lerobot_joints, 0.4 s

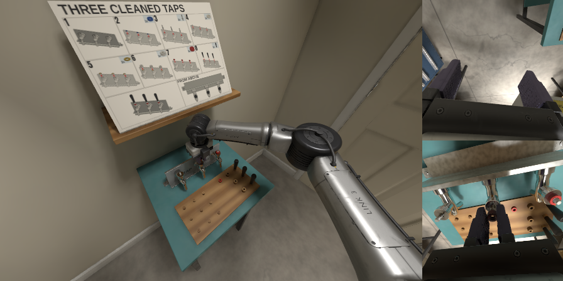R joints 95 24 -99 79 -87 81 -143, 617 -106 946, 6 2 -100, 31 -95 0, 16. L joints -6 123 28 120 128 -89 40, 356 353 1175, 0 0 -100, 0 -100 0, 94. Torso joints 345. Base. Head -19 44. Camera 238 -27 1419, 68 -23 -69, -32 -95 0
{"right_j1.pos": 94.8, "right_j2.pos": 23.6, "right_j3.pos": -98.7, "right_j4.pos": 79.1, "right_j5.pos": -86.8, "right_j6.pos": 81.3, "right_j7.pos": -142.7, "right_grip.pos": 17, "left_j1.pos": -6.0, "left_j2.pos": 122.6, "left_j3.pos": 27.5, "left_j4.pos": 120.1, "left_j5.pos": 127.7, "left_j6.pos": -89.2, "left_j7.pos": 39.7, "left_grip.pos": 100, "t1.pos": 345.4, "forward.pos": 0.0, "left.pos": 0.0, "turn_left.pos": 0.0, "pan.pos": -18.8, "tilt.pos": 43.9}

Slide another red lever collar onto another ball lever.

{"right_j1.pos": 94.1, "right_j2.pos": 21.9, "right_j3.pos": -98.8, "right_j4.pos": 75.7, "right_j5.pos": -84.6, "right_j6.pos": 83.8, "right_j7.pos": -144.8, "right_grip.pos": 0, "left_j1.pos": -6.0, "left_j2.pos": 122.6, "left_j3.pos": 27.5, "left_j4.pos": 120.1, "left_j5.pos": 127.7, "left_j6.pos": -89.2, "left_j7.pos": 39.7, "left_grip.pos": 100, "t1.pos": 345.4, "forward.pos": 0.0, "left.pos": 0.1, "turn_left.pos": 0.0, "pan.pos": -18.8, "tilt.pos": 43.9}
